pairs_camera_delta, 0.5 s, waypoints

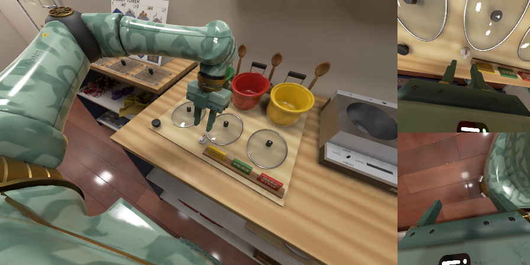R 266 780 521, -13 79 60, -87 -37 31, 110. L 14 -26 440, -12 76 64, 83 43 -36, 34. Base. Head 30 50. Camera 1263, 0 -64 -77

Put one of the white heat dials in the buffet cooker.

L: position x=+2 y=+39 z=+43 rotation rx=+0.0 ry=+0.0 rz=-0.7 | base forward=+0 left=+0 turn_left=+0.0 | head pan=+0.3 tilt=+0.0
